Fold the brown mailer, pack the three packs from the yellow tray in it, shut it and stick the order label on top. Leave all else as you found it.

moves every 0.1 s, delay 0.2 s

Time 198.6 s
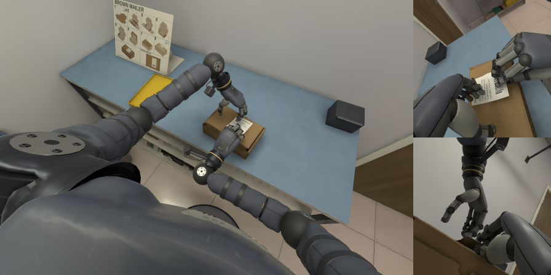C560 R529633342553550569530413539000t516541624i523551626m504552624r487548621l472549609e563619255 L527631359489599495405491529060t515491624i521416625m504416625r488415622l473413609e447600328 E526560

L505510494
L503510497
L501510499
Ri497489496m499495498 L500510499
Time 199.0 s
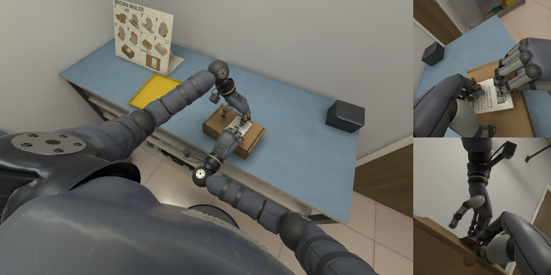C560 R529635341553550569530413540000t516541624i523551626m505552624r488548622l472549609e562619254 L530635355489599495405491529060t515491624i521416625m504416625r488415622l473413609e449602327 E526560

L499509499
Li500498500
Li500497500m500497501
Ri500491496m501495497 Li500496500
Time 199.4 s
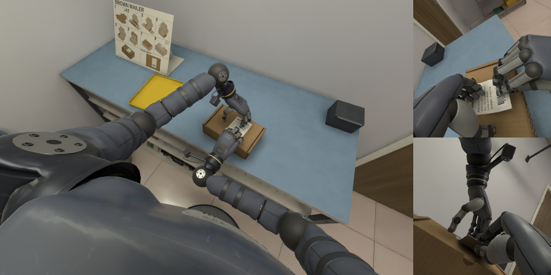C560 R529636342553550569530413540000t516540624i521551626m504551624r488546621l472549609e563619254 L531637355491599495405493529058t515491624i521418625m504417625r488415622l473413609e449603326 E526560

Rt501512496i500493498m501496498r500499499
R500497500t500504499i500498499m500499499r500499500 Lm500496501
R500496500t500499500i499501500m499501500r500501500l500501500 Li499495500
R498495498t500498500i499502500m499502500r500502500l500503500
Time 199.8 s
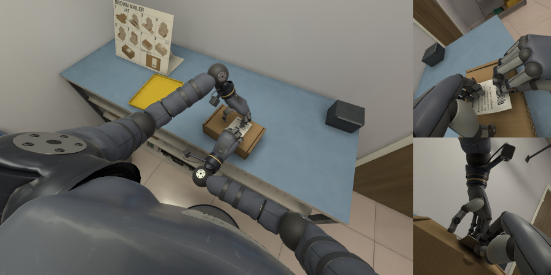C560 R529636342553550569530413540000t516540624i521551626m504551624r488547621l472549609e563619254 L531637355491599495405493529058t515491624i521418625m504417625r488415622l473413609e449603326 E526560

R496495495t500497499i499504500m500504500r500504500l500504500 Li499495501m500495502
R493496492t500498499i500505500m500505500r500505500l500505500
R490497488t499494499i500512500m500510501r500510500l499514500 Li500495501m499495502
R488497487t499494499i501510500m500508501r500514501l500512500 Li500497500m498494502
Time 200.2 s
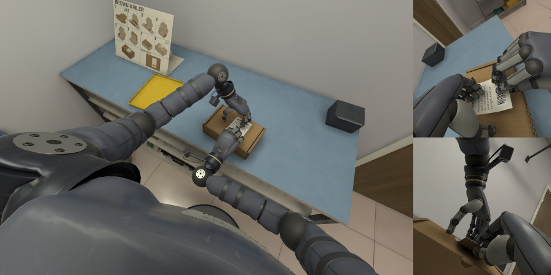C560 R529635341553550569530413540003t516535626i519552626m503553624r488548621l473552609e563619254 L531637355491599494405493529059t515491624i521416625m505417624r488415622l473413609e449603326 E526560

R488497488t499494498i501507500 Li500501500
R491497491m501502501r500507500l500504500 Lm497492502
R494498495 Li500502500m497491503
Rt499499499l500501500 Li500502500m497490503
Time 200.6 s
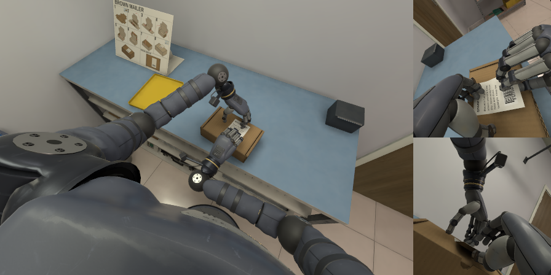C560 R526634337553549569530413539020t515528625i520563625m503562625r488562622l472564609e561620252 L531637355491599495405493530060t515491624i521412626m505419624r488415622l473413609e448603326 E526560

Rt499500499
R497499499499500501500t499501500 Li500502499m497489503
R498499500496500503500t499502500 Lm497488503
R499499501493500506500
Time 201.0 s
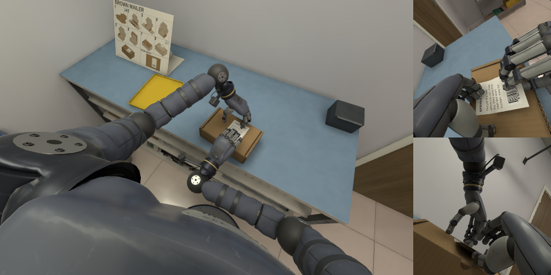C560 R525634336553549569530413539022t515526623i521564625m504563625r488564621l472566609e561620252 L531637355491599495405493530059t515491624i521415626m505419624r488415622l473413609e449603326 E526560

R501499503489500509500t500502500 Lm497487503
R502499504486499511500t500502500e504500500 Li500500501
R503499505485499511500e506497505 Lm497487503
R504500505485500511500t501502501e508494512 L500509502499500503500
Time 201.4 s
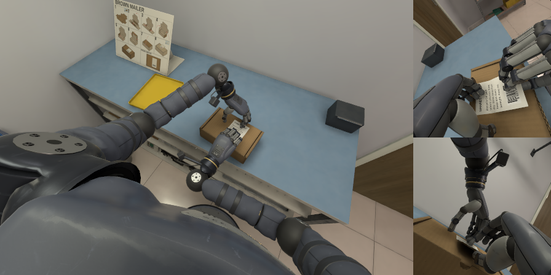C560 R525634336549560564536420547020t514528624i521564625m504563625r488564621l473566609e561621251 L531637355491600495405493530059t515491624i521416625m504418625r488415622l473413609e449603326 E526560

R504501505484500512500t501501501e510490518 L500510502m498487502
R504501505484500512500e509491517
R503501505485500511500e508490516 Lm498486502
R503502504485500511500e506492514
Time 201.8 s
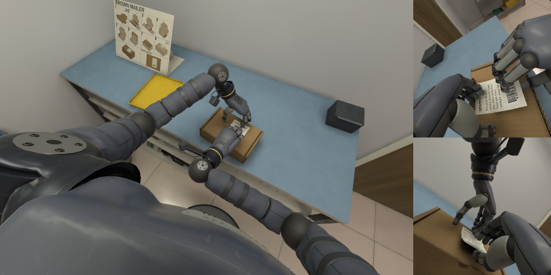C559 R526635337537580548548439563018t515530624i521564625m504563625r488564621l473566609e565618256 L531637355491599495405493530059t515491624i521416626m503417625r488415622l473413609e449603327 E526560

R503502504485500511500e506492512
R502503504486500511500e506491512 L500510502m498485503
R501502502490500508500e506492510 L500511502
R500501500494500505500 Lm498485503
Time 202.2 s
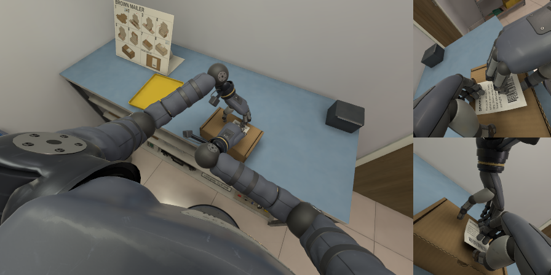C560 R526635337522593529556463574018t515530625i521564625m504563625r488564621l473566609e568615261 L531637355491599495405493530059t515491624i521416626m504417625r488415622l473413609e449603327 E526560

R499501499495500503500e503496506 Lm498484503
R499501499496500502500
R500501500e502497504
Lm498483502
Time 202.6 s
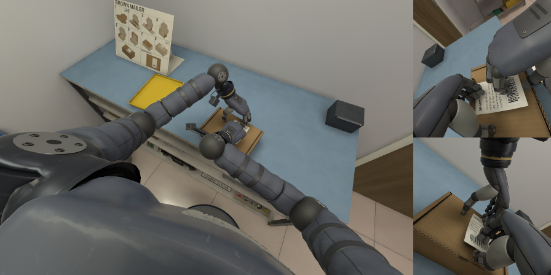C559 R525636337514597518559477578018t515530625i521564625m504563625r488564621l473566609e570612265 L531637356492600495405494530059t515491624i521416626m504417625r488415622l473413609e449603327 E526560

hold
hold
Lm497482502
hold
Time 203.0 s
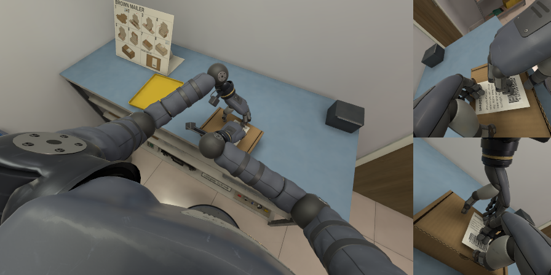C559 R525636336514598517559479578018t515530625i521564625m504563625r488564621l473566609e570611266 L531637356492600495405494530059t515491624i521416626m504417625r488415622l473413609e449603327 E526560

R502502503
R502502504
hold
hold
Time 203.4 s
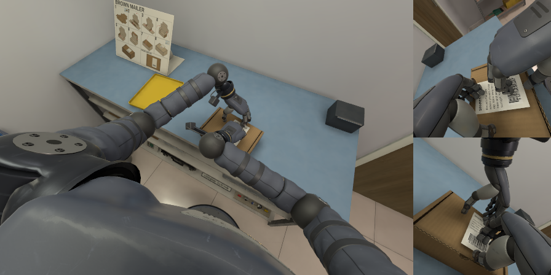C559 R525636336514598517559479578018t515530625i521564625m504563625r488564621l473566609e571611266 L531637356492600495405494530060t515491624i521416626m504416625r488415622l473413609e449603327 E526560

hold
hold
R507496498502499501500
R513492494505498501500
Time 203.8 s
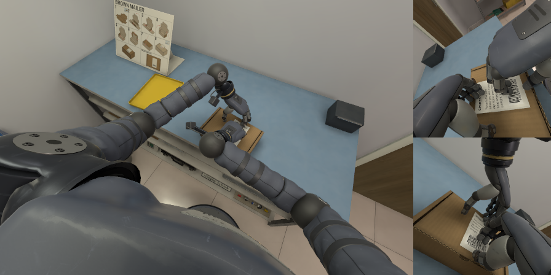C559 R525636336514598517559479578018t515530625i521564625m504563625r488564621l473566609e571611266 L531637356492600495405494530060t515491624i521416626m504416625r488415622l473413609e449603327 E526560

R520495490510496502500
R524500487514494503500
R526502486516494503500e543501468
R526502486516494502500e543497467
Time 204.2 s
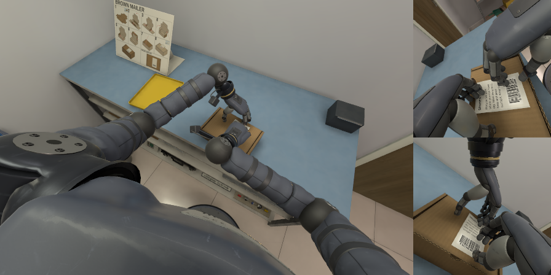C560 R529633334511596525557473578018t515530625i521564625m504563625r488564621l473566609e578612261 L531637356492600495405494530060t515491624i521416626m504416625r488415622l473413609e449603327 E526560

R525502487516493502500e540494466
R522503488515494503500e534493467 Lm498484503
R515508493510496502500
R508513497505498501500 Lm498487503
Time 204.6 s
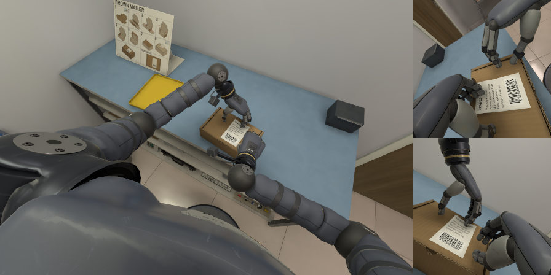C560 R539633328505587548550456575018t515530625i521564625m504563625r488564621l473566609e595611247 L531637356492600495405494530061t515491624i521416626m504414625r488415622l473413609e449603327 E526560

R503513501 Lm498488502
R501512502 Lm498489502
R501508502 L498509500m498490502
Rt499496501 L495506499499499504500m499491502
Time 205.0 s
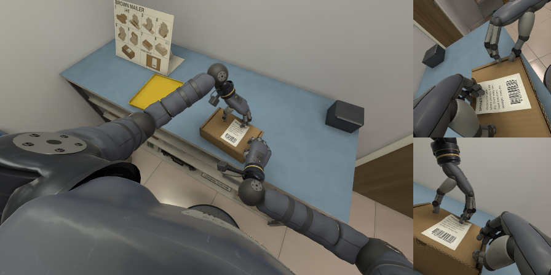C559 R543637326501582557548450572017t515531624i521564625m504563625r488564621l473566609e601611240 L531637356492600495405494530062t515491624i521416626m504412626r488415622l473413609e449603327 E526560

Rt499494501 L488506500m500493502
Rt499493501 L482507500499499503500m501496501
Rt498491502 L486507496m502502501
L496507491m502508501
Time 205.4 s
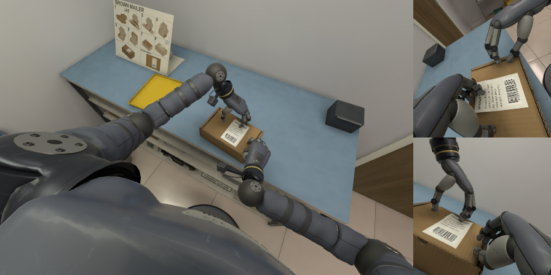C560 R542638326500582557548450572013t516535623i521564625m504563625r488564621l473566609e600611239 L529636355492600495404494529065t515491624i521416626m502405627r488415622l473413609e447603326 E526560

Rt497490502 L507507488m503512501
Rt497489502 L514507486m503512500
Rt497488503 L514507482m503510500
Rt497488503 L510506480
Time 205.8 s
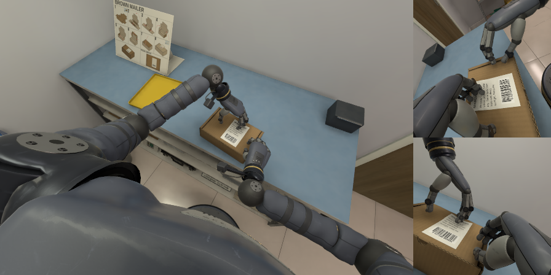C560 R543637326500582557548450572014t516535623i521564625m504563625r488564621l473566609e601611239 L528636352492600495404494528064t515491624i521416626m502408627r488415622l473413609e444604325 E526560

Rt497487503 L500505480
L490505480
Rt497486502 L484506480m501495501
Rt496485502 L483506482
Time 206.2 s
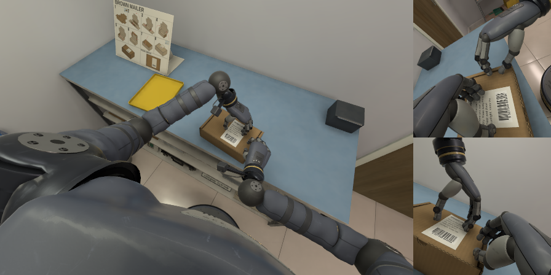C560 R543637326500582558548450571014t516534624i521564625m504563625r488564621l473566609e600611239 L531637345491599495404493528057t515491624i521416626m504421625r488415622l473413609e446606323 E526560

L481506491m501495500
Rt496484502 L478505501m501496501
Rt496484502 L477505509
Rt496483502 L478505513
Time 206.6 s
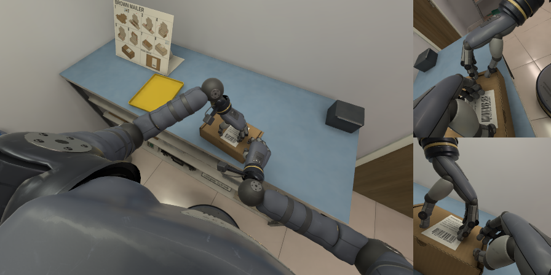C560 R543637326500582558548449571015t516533624i521564625m504563625r488564621l473566609e601611239 L525637338491599495404493528060t515491624i521416626m505415625r488415622l473413609e438608319 E526560

L479506515m499505500
Rt495483502 L479506516m498512500
Rt495482502 L487506510m498510500
Lm498511500
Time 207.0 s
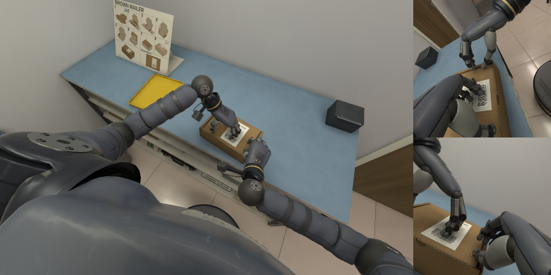C560 R543637326500582558549449571016t516533624i521564625m504563625r488564621l473566609e600611240 L517637342492599494404494529064t515491624i521416626m506408625r488415622l473413609e431606319 E526560

Rt495481502 Lm498515500
Lm497516500
R500506501t494476501i500504500m500504500r500504500l500504500 L495504504t500507500i500493499m497511500r500493500l500497500
R500499501t494466499i500512500m500513500r500512500l500512500 L495497504t500515500i500485499m496502501r500485500l500491498
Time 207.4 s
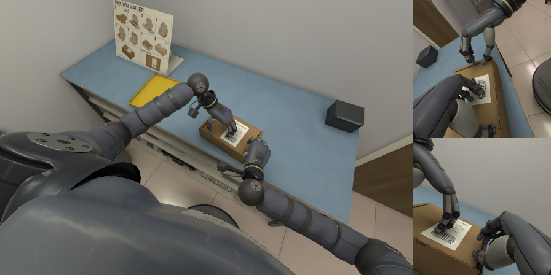C559 R543637326500581558549449571016t516532624i521564625m504563625r488564621l473566609e600611240 L514637344492599494405494529064t515491624i521416626m506407625r488415622l473413609e430605319 E526560

R501490499t495455496i500520500m500520500r500519500l499520500 L497488503t500521499i500482500m497485502r500479500l500486495
R506482494t497449493i500525500m500525500r500524500l499521499 L493478505i500487500m499479501l499488494
R512477489t499452488i500527500m500523501r500523501l500521496e515490497 L484473509m501484499l499491495
R521474482t501464485i500521499m500524499r500524500l501516494 L475472515i500497499m502492498
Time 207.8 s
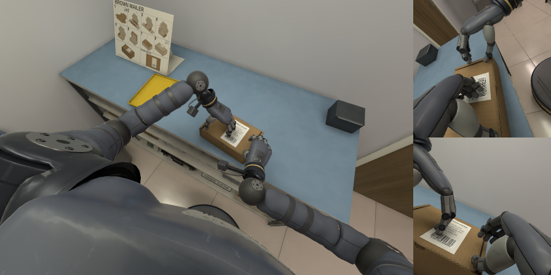C560 R543634325501582557548450571045t513514625i521574626m504574626r488575621l472577610e601610239 L513635344490599494405492529083t515504624i521402625m503410627r488402622l473404607e430604319 E526560

R528473477t502491496m500516499l501513494 L469473519
R531474475t502508504i500506499r500510499l500508496 L466475520
R529476475t501515507e529476475 L468477519
R523482480t501515506m500501500 L475481515
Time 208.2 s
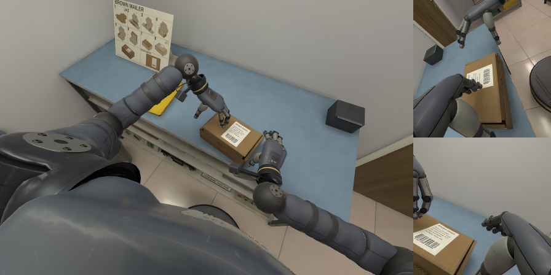C560 R551624319501582557548450572096t514471615i521602625m504603626r488604622l473599605e610605234 L504623350490599494404492528096t515512623i521398625m504394625r488394622l473399604e424598323 E526560

R516487487t500508503 L483487510
R508494493 L491494506
R503498498
hold
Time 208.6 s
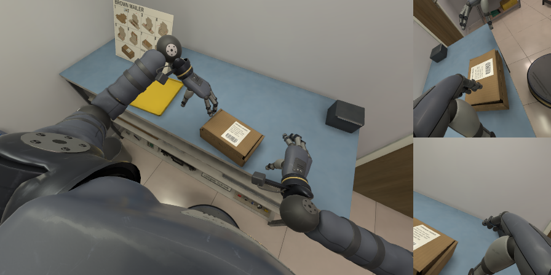C560 R561615310501582557548450572096t515486622i521604625m504606625r488607622l472604602e619596225 L493615356490599494404492528096t515512623i521398625m504394625r488394622l473399604e417592324 E526560

hold
hold
hold
R499500499
R499500498 L500500500
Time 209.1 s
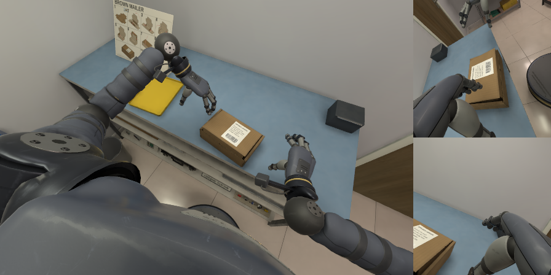C560 R562615310501582557548450572096t515488623i521604625m504606625r488607621l472604602e620596224 L492615357489599494405491528096t515512623i521398625m504394625r488394622l473399604e417592324 E526560

hold
hold
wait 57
L504506493500501500500
L509513486500502500500
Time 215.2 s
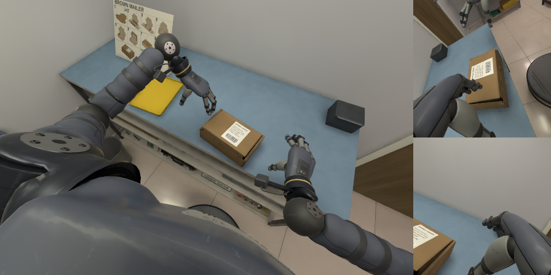C560 R562615309501582557548450572096t515488623i521604625m504606625r488607621l472604602e620596224 L492615357489599494405491528096t515512623i521398625m504394625r488394622l473399604e417592324 E526560

L514520480500503500500
L516523478500503500500
L511525483500502500500
L506525491500501500500e503512490
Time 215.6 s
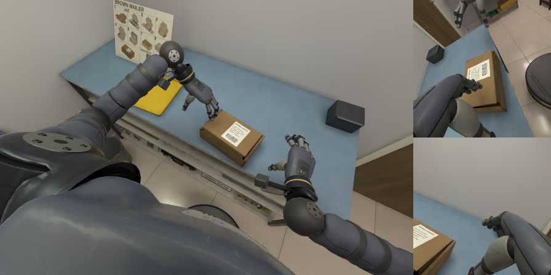C560 R562615309501582557548450572096t515488623i521604625m504606625r488607621l472604602e620596224 L495620352489599494405491531096t515512623i521398625m504394625r488394622l473399604e418595322 E526560

R499499500 L502521497
L500517499
L500515500
L500514500
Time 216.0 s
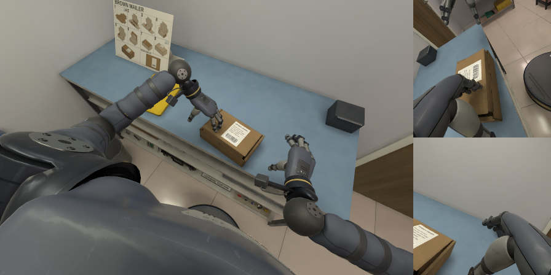C560 R562615309501582557548450572096t515488623i521604625m504606625r488607621l472604602e620596224 L499630347489599494406491533096t515512623i521398625m504394625r488393622l473399604e419599319 E526560

L500511500
L500508500
L500507500
L500507500
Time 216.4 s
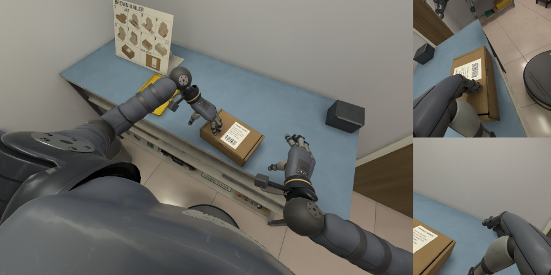C560 R562615309501582557548450572096t515488623i521604625m504606625r488607621l472604602e620596224 L498636347489599494406491533096t515512623i521398625m504394625r488393622l473399604e419601317 E526560

Lm499499500
hold
Lm499498501
hold
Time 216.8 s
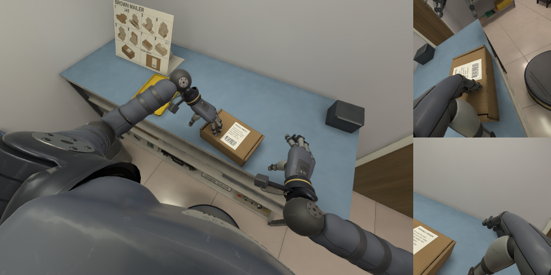C560 R562615309501582557548450572096t515488623i521604625m504606625r488607621l472604602e620596224 L499637347490599495406493533096t515512623i521398625m504395625r488393622l473399604e419601317 E526560

L500501500
L500498500
L500495500
L500490500m499498500
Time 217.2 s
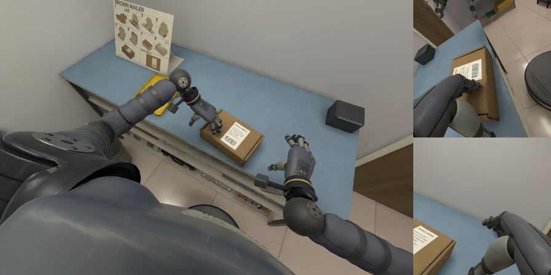C560 R562615309501582557548450572096t515488623i521604625m504606625r488607621l472604602e620596224 L499637347491599494406493533096t515512623i521398625m504395625r488393622l473399604e419601316 E526560

L499482501
L497474502m500499500
L489467508m501501500
L481464513
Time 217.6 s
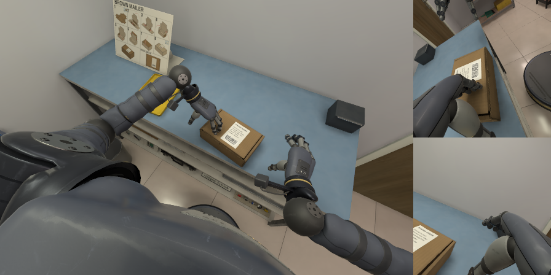C560 R562615309501582557548450572096t515488623i521604625m504606625r488607621l472604602e620596224 L498633347489599494406491533096t515512623i521398625m503392626r488393622l473399604e419600318 E526560

L481469514
L484478511
L491488506500501500500
hold
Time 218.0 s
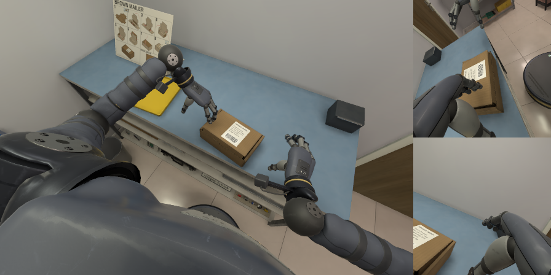C560 R562615309501582557548450572096t515488623i521604625m504606625r488607621l472604602e620596224 L492619351489599495406491533096t515512623i521398625m504393626r488393622l473399604e416594322 E526560

hold
hold
L500500500
hold
hold
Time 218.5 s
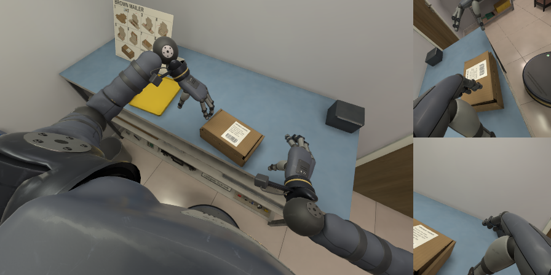C560 R562615309501582557548450572096t515488623i521604625m504606625r488607621l472604602e620596224 L490616353489599495406491534096t515512623i521398625m504393626r488393622l473399604e415592322 E526560

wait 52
L506507496
L513514491
L518520487
L520524486
L514525489
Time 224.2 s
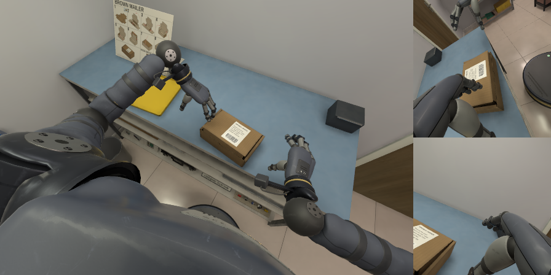C560 R562615309501582557548450572096t515488623i521604625m504606625r488607621l472604602e620596224 L493619351489599495406491534096t515512623i521398625m504393626r488393622l473399604e416594322 E526560

L507524495
L502520498
L500515500
L499512500
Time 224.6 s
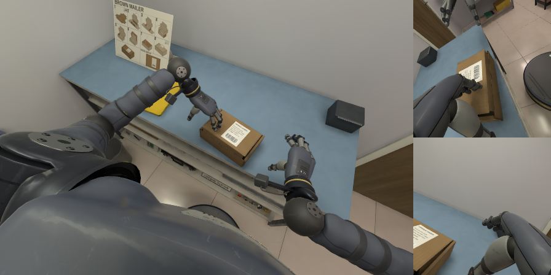C560 R562615309501582557548450572096t515488623i521604625m504606625r488607621l472604602e620596224 L498629347489599495406491534096t515512623i521398625m504393626r488393622l473399604e419599319 E526560

L500511500
L500509500
L500506500m500501499
L500503500
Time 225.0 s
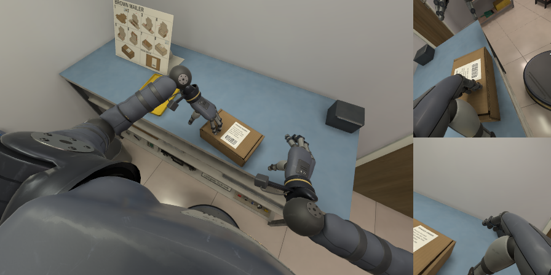C560 R562615309501582557548450572096t515488623i521604625m504606625r488607621l472604602e620596224 L499635347489599495406491534096t515512623i521398625m504393626r488393622l473399604e419600318 E526560

hold
L500501500
Lm499500501
hold
hold
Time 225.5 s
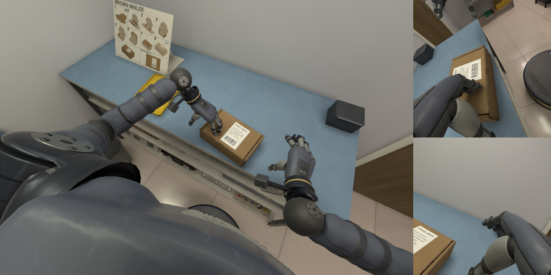C560 R562615309501582557548450572096t515488623i521604625m504606625r488607621l472604602e620596224 L499636347489599495406492534096t515512623i521398625m504394624r488393622l473399604e419601317 E526560

hold
hold
L500499501
L500497501
L500496500
